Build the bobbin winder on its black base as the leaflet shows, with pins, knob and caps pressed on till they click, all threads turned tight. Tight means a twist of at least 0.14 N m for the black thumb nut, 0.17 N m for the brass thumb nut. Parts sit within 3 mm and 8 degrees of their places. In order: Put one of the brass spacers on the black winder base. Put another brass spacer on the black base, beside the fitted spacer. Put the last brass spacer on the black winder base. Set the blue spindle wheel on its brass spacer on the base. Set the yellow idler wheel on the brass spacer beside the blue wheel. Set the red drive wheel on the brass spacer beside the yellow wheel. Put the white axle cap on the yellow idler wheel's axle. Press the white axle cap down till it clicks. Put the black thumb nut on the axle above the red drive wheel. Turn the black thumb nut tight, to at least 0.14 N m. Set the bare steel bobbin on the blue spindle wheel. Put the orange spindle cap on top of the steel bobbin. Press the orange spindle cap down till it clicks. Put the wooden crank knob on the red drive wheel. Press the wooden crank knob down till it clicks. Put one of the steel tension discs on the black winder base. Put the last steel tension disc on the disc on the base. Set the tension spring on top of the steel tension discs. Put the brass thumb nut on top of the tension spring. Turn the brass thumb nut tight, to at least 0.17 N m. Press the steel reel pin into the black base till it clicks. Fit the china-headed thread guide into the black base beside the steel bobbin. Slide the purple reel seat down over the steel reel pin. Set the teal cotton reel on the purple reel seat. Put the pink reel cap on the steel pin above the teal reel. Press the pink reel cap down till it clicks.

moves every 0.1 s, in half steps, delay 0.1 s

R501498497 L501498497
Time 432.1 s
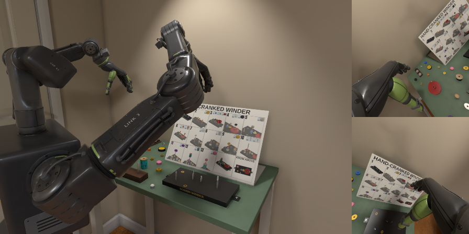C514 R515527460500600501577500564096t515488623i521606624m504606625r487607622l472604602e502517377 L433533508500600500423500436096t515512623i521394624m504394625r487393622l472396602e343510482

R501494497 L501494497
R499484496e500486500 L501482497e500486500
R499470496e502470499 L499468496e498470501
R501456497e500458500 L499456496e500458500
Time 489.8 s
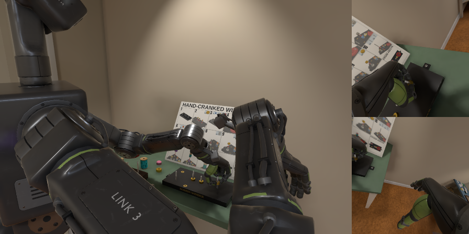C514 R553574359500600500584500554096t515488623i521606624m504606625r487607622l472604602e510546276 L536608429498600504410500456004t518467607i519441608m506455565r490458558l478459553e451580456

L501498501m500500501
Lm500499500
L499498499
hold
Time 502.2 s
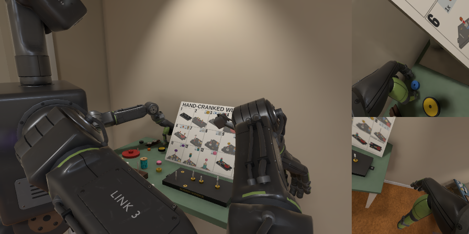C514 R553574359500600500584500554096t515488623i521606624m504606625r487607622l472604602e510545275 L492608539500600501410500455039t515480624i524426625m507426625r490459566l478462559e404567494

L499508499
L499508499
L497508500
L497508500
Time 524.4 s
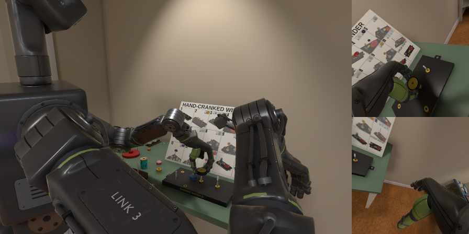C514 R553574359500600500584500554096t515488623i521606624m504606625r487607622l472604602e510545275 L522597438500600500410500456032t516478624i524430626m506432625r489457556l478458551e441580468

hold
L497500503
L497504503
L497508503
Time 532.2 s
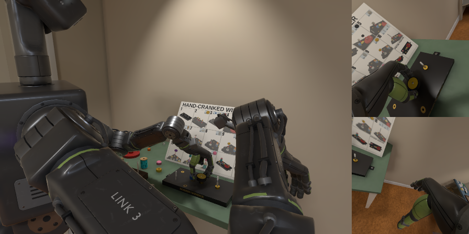C514 R553574359500600500584500554096t515488623i521606624m504606625r487607622l472604602e510545276 L522604439500600500410500456036t514479625i524427626m506430625r489457556l478458551e439583467

Lt501504500i500495499m500493500r500501503l500501503
Li500498500m500496500r500502507l501502506
Lt501499500r500500504
Li500501500m500501500r500500504l500500503
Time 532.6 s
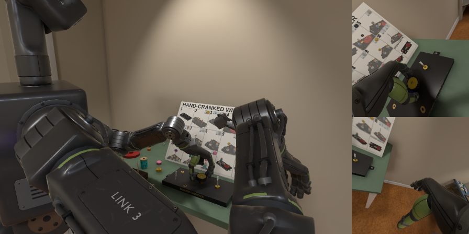C514 R553574359500600500584500554096t515488623i521606624m504606625r487607622l472604602e510545275 L522604439500600500410500456048t515485624i524421625m506422625r490459560l478460554e439583467

Lr500500502l500500502
Lr500500502
Ll501501502
Lt500495500i500505500m500505500r500501502
hold
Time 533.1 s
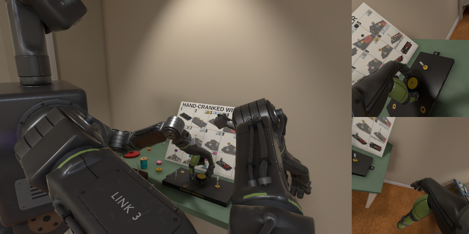C514 R553574359500600500584500554096t515488623i521606624m504606625r487607622l472604602e510545275 L522604439500600500410500456046t515484624i524422625m506423625r490459565l478461559e439583467

Li500505500m501505500
Lt500496500i500505500m501505500
Lt500496500i500505500m500505500
Lt500501500i500501500m500505500
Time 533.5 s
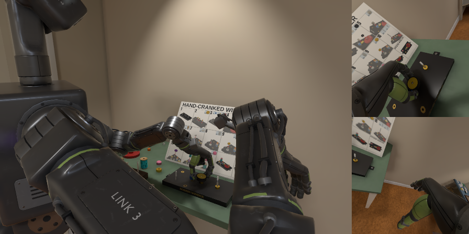C514 R553574359500600500584500554096t515488623i521606624m504606625r487607622l472604602e510545275 L522604439500600500410500456036t515479624i524428626m507429625r490460566l479461559e439583467

Lt500497499i499502499m500501499
Lt501491499i499505499m500503499r500500498l500499499
Lt501486497i499507498m500504498r500500497l501500497
Lt501489498i499505499m500504499
Lt501489498i499507499m500505499r500500497l501499497
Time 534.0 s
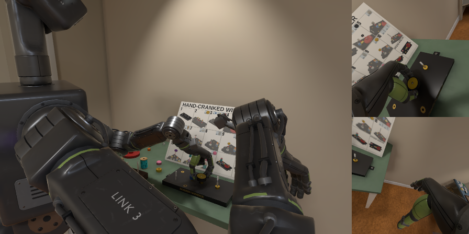C514 R553574359500600500584500554096t515488623i521606624m504606625r487607622l472604602e510545275 L522604439500600500410500456034t515478624i524429625m506431625r490460564l479461558e439583467

Lr500500497l501499497
hold
Lt501489498r500500497l500500498
Ll500500498
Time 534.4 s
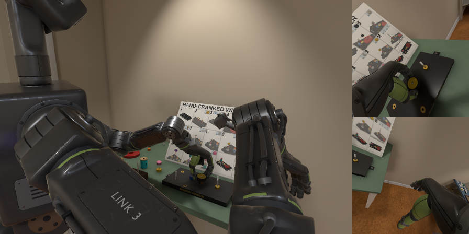C514 R553574359500600500584500554096t515488623i521606624m504606625r487607622l472604602e510545275 L522604439500600500410500456033t515478624i524429626m507431625r490460560l479460554e439583467

Lt501488497m500505498r500499497l500500498
L496494501496500496500i499508498l500499498
L494490502492500491500r500499498
L494490502489500488500r500499498
L494492502491500490500t501487497m499506498r500499499l500499499
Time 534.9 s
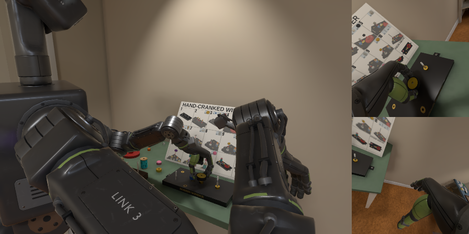C514 R553574359500600500584500554096t515488623i521606624m504606625r487607622l472604602e510545275 L522603439503600497410501456033t515478624i524429625m507431625r490459557l478459552e437584468

L496494501493500493500
Lr500498499
Lt501486497i499509498m500506498
hold
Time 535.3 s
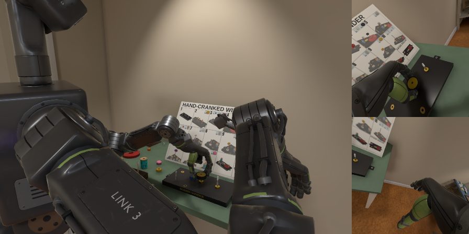C514 R553574359500600500584500554096t515488623i521606624m504606625r487607622l472604602e510545275 L522602439509599492410504456033t515478624i524429625m506431625r490458556l478458551e434585468

hold
L497498500
L499498499
L499500499
L499502499
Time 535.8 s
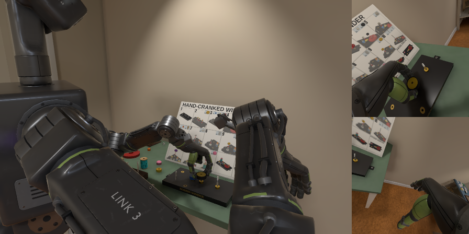C514 R553574359500600500584500554096t515488623i521606624m504606625r487607622l472604602e510545275 L522602438509599492410504456033t514478624i524429625m506431625r490457556l478458551e434585468

L499504499
L497506500
L497506500
L497508500
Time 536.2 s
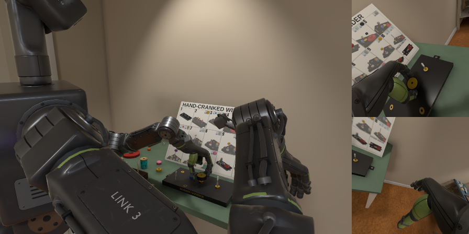C514 R553574359500600500584500554096t515488623i521606624m504606625r487607622l472604602e510545275 L522603438509599492410504456032t514478624i524429625m506431625r490457556l478458551e434585468

L497508500
L497508500
L497508500
L497508500
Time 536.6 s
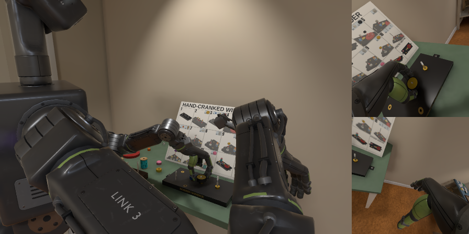C514 R553574359500600500584500554096t515488623i521606624m504606625r487607622l472604602e510545275 L522605438509599492410504456032t514478624i524429625m506431625r490457556l478458551e433586468

L497506500
hold
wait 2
L496500501t502490499i499507499m500505499
Lt501496500i500502500m500502500
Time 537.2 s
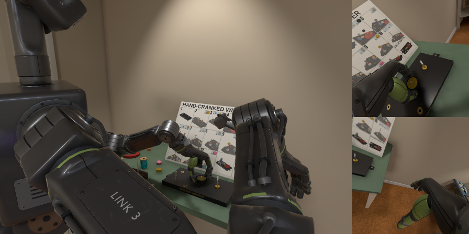C514 R553574359500600500584500554096t515488623i521606624m504606625r487607622l472604602e510545275 L522606438509599492410504456032t514478624i524429625m506431625r490457556l478458551e433587468

Lt500501500i500499500m500499500
Lt499503500i500497500m500497500
Lt500505500i500495500m500495500
Lt500506500i500495500m500492500r500502504l500501504
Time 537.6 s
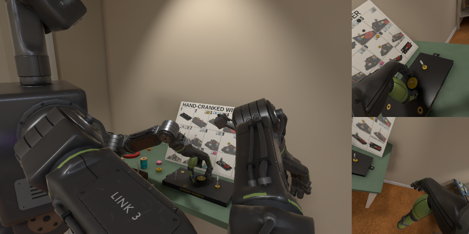C514 R553574359500600500584500554096t515488623i521606624m504606625r487607622l472604602e510545275 L522606438509599492410504456036t514479624i524427626m506429625r490457556l478458551e432587468

Lt501503500m500494500l500501503
Lm500497500r500502507l501502506
Lr500501504l500500503
Lr500500504l500500503
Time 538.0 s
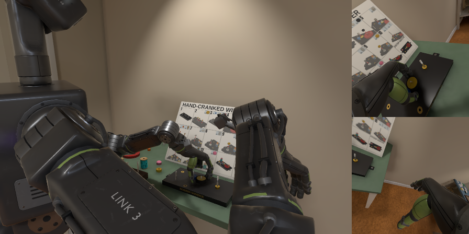C514 R553574359500600500584500554096t515488623i521606624m504606625r487607622l472604602e510545275 L522607438508599492410504456047t514484624i524422626m506422625r490459560l478460554e432587468

Lr500500502l500500502
Lr500500502
Lr500500502
L497496500l501500501
L497482500r500501501
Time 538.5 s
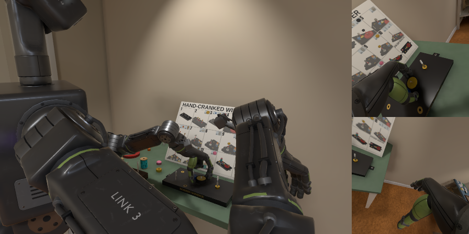C514 R553574359500600500584500554096t515488623i521606624m504606625r487607622l472604602e510545275 L522607439508599492410504456046t515484624i524422626m506422625r490459565l478460558e432587468

L496466504t500495500i500505500m500505500l501501501
L484454515500496500500l500501501
L469450528501490501500i500505500m500505500
L446466548500482503500m500501500
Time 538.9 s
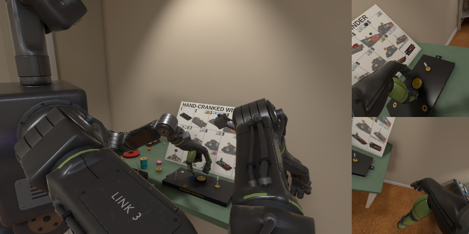C514 R553574359500600500584500554096t515488623i521606624m504606625r487607622l472604602e510545275 L520599440509599492411504454038t515480624i524426626m506427625r490460566l479461559e433585469

L428486564500478503500t501493499i499504499m500503499r500499498l500499499e450498537
L421498570501476504500t500499500i500502500m500501500r500499500l500499500e437500540
L419500572501474504500t500494499i500504499m500504499r500500499l500500499e434498534
L421498570501474504500t500502500i500499500m500499500r500500501l500500501
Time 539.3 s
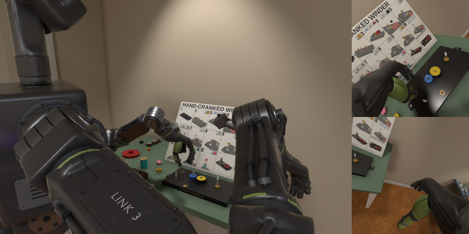C514 R553574359500600500584500554096t515488623i521606624m504606625r487607622l472604602e510546276 L505596454508600494420503440032t515476624i523430625m506429625r490459565l479460559e424584476

L421498570501476504500
L422500572501476504500t500503501
L422500572501476504500
L421498570501474504500
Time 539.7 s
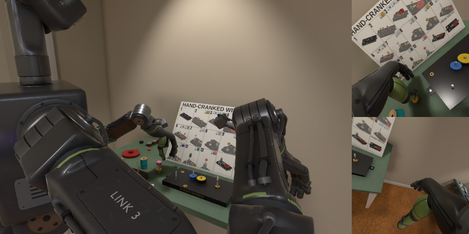C514 R553574359500600500584500554096t515488623i521606624m504606625r487607622l472604602e510545275 L488597470506600496433501426034t515477624i523429625m506428625r490459566l478461560e408583482

L421498570501474504500
L422498569501476504500e421470522
L422498569503476503500e419462521
L421498570503474503500
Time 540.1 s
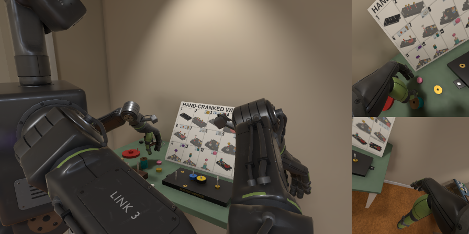C514 R553574359500600500584500554096t515488623i521606624m504606625r487607622l472604602e510545275 L472597485504600497448500415034t515478624i523429625m506428625r490459566l478460560e391579487

L421498570501474504500
L424498571501476504500
L424498571501476504500
L422500569501474504500
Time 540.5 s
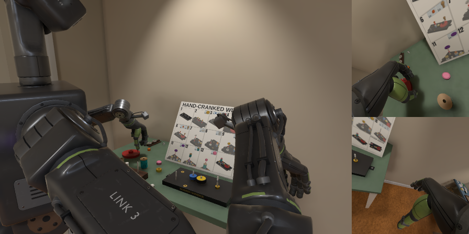C514 R553574359500600500584500554096t515488623i521606624m504606625r487607622l472604602e510546276 L455597501502600499465500406034t515478624i523429625m506428625r490459566l478460560e373569490

L427504565503476503500
L448520547501484501500
L470534527501490501500
L488526511
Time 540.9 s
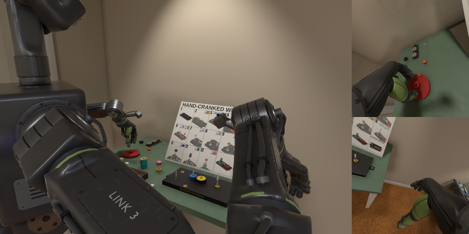C514 R553574359500600500584500554096t515488623i521606624m504606625r487607622l472604602e510546276 L441600513500600500479500402034t515478624i523429625m506428625r490459566l478460560e360557489

L497508503
hold
hold
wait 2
L501500499
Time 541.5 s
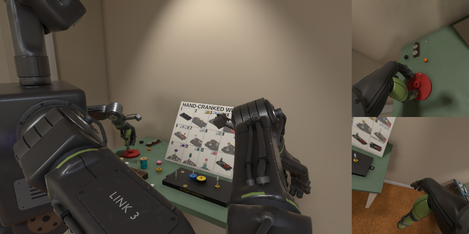C514 R553574359500600500584500554096t515488623i521606624m504606625r487607622l472604602e510546276 L441602513500600500480500402034t515478624i523429625m506428625r490459566l478460560e358557488

hold
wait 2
L500500500
L501504499
L501508499
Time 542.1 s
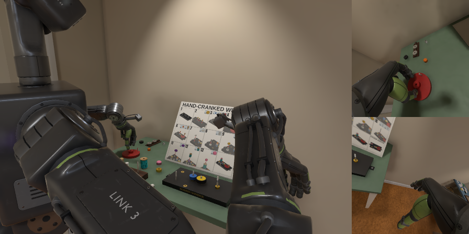C514 R553574359500600500584500554096t515488623i521606624m504606625r487607622l472604602e510546276 L441602513500600500480500402034t515478624i523429625m506428625r490459566l478460560e359558488

L501510501
L501510501
L500508500
L500508500
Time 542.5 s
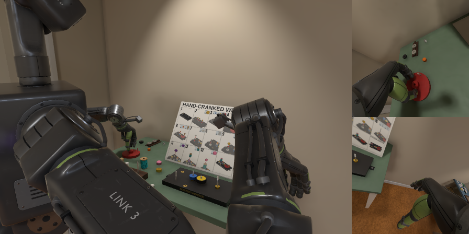C514 R553574359500600500584500554096t515488623i521606624m504606625r487607622l472604602e510546276 L441605514500600500480500402034t515478624i523429625m506428625r490459566l478460560e359559488

L500508500
L500508500
L499510499
L499510499
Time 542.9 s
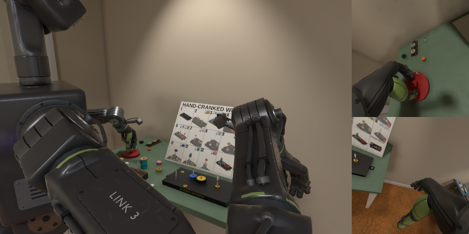C514 R553574359500600500584500554096t515488623i521606624m504606625r487607622l472604602e510546276 L442607514500600500480500402034t515478624i523429625m506428625r490459566l478460560e359560487

L500508500
L500508500
L499510499
L499510499
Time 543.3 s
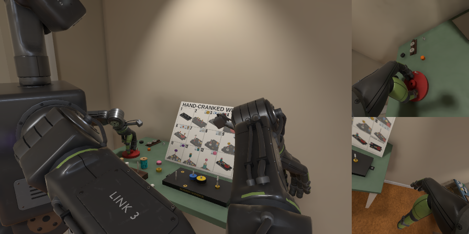C514 R553574359500600500584500554096t515488623i521606624m504606625r487607622l472604602e510546276 L442609514500600500480500402034t515478624i523429625m506428625r490459566l478460560e359562487

L500498500
L500498500t500501500
Lt500501500
hold
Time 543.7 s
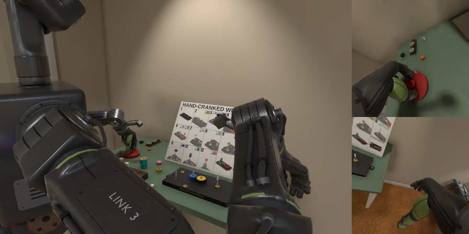C514 R553574359500600500584500554096t515488623i521606624m504606625r487607622l472604602e510546276 L442609514500600500480500402034t515477624i523429625m506428625r490459566l478460560e359562487

hold
hold
L499498499
L496500498
Lt500495500i500504500m500504500
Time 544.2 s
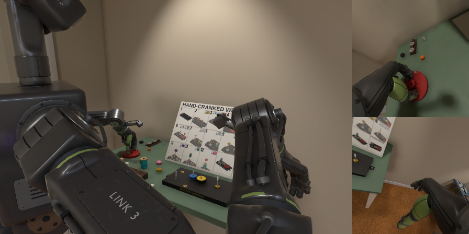C514 R553574359500600500584500554096t515488623i521606624m504606625r487607622l472604602e510546276 L441609514500600500480500402034t515478624i523429625m506428625r490459566l478460560e359562487

L497500500
Lm500504500
Lt500495500i500504500m500504500
Lt500495500m500504501
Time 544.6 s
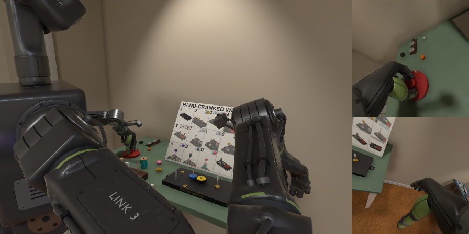C514 R553574359500600500584500554096t515488623i521606624m504606625r487607622l472604602e510546276 L441609514500600500480500402027t515474624i523433625m506432625r490459566l478460560e359561487

Lt500495500i500504501m500504501
Lt500495500i500504500m500505500
Lt500495500i501500500m500506500
Lt500499499i500502499m500501499
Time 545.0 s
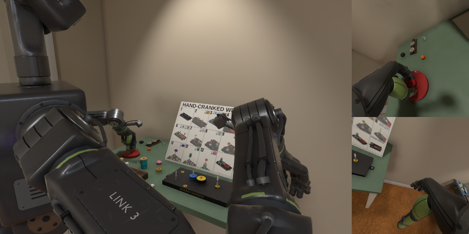C514 R553574359500600500584500554096t515488623i521606624m504606625r487607622l472604602e510546276 L441609514500600500480500402019t515470625i524436626m506437626r490459566l478460560e359561487

L499500499t500491497i499505499m500504498r500500499l501500499
Lt501484495i499509498m500507497r500500497l501500497
Lt502479493i498511497m500510496
Lr500500497
Lt501486496i499507498m500507497r500500497l500500498
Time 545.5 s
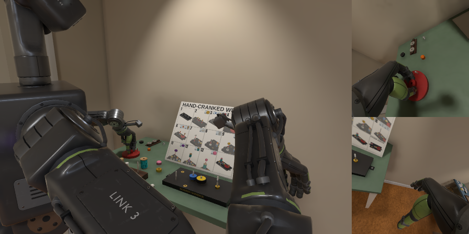C514 R553574359500600500584500554096t515488623i521606624m504606625r487607622l472604602e510546276 L441609514500600500480500402016t515468624i524438625m506438625r491460563l479460557e359561487

L500500500l500500498
Lr499500497l500500498
Lr499500497l501499498
Ll500499498
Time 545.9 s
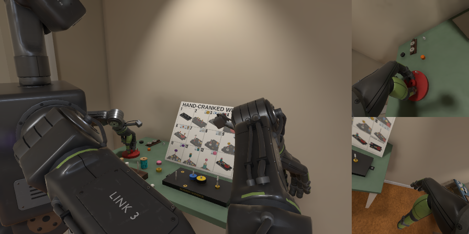C514 R553574359500600500584500554096t515488623i521606624m504606625r487607622l472604602e510546276 L441609514500600500480500402016t515468624i524438625m506438625r490460560l479460555e359561487

Lt501484495m500508497r500499497l500499498
Lt501482494i498509497m499509496l500500498
Lt502480493m499510496l500499498
Lr500499499
Lr500498499
L500496500i498510497
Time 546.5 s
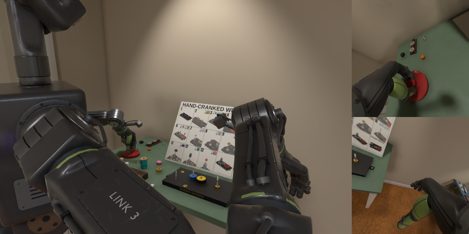C514 R553574359500600500584500554096t515488623i521606624m504606625r487607622l472604602e510546276 L441609514500600500480500402015t515468624i524438625m505438625r490458556l478458551e359561487

L500484500
L501466499
L506438495500502500500
L515424484500504500500
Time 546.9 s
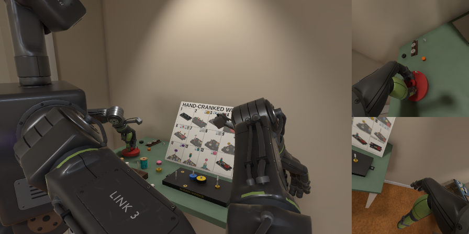C514 R553574359500600500584500554096t515488623i521606624m504606625r487607622l472604602e510546276 L441605513500600500480500402015t515468624i524438625m505438625r490457556l478458551e359560487

L543444461500512500500
L569476439500518500500
L581490428500522500500
L582492427500524500500
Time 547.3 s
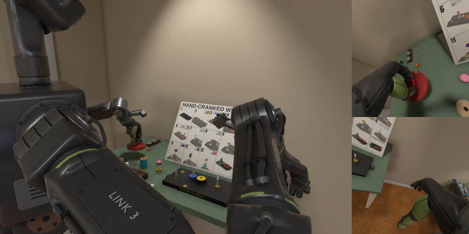C514 R553574359500600500584500554096t515488623i521606624m504606625r487607622l472604602e510546276 L452596504500600500471500404015t515468624i524438625m505438625r490457556l478458551e368564490

L582490427500524500500
L579492427499522499500
L579492427499522499500
L579492427499522499500
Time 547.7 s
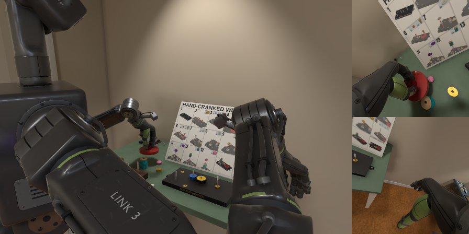C514 R553574359500600500584500554096t515488623i521606624m504606625r487607622l472604602e510546276 L470594488500600500455500411015t515468624i524438625m505438625r490457556l478458551e389576489

L579490427499522499500
L578492428500522500500
L578492428500524500500e589504477
L578492428499524499500e584498474
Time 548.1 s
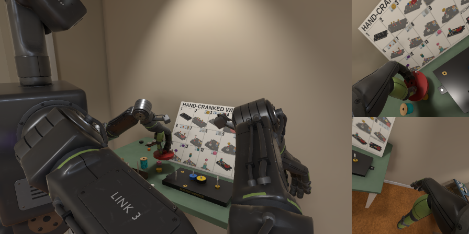C514 R553574359500600500584500554096t515488623i521606624m504606625r487607622l472604602e510546276 L488593472499600500440500420015t515468624i524438625m505438625r490457556l478458551e410581484

L578490428499522499500e583496469
L579490430499522499500
L579492430500522497500
L578490428500522497500
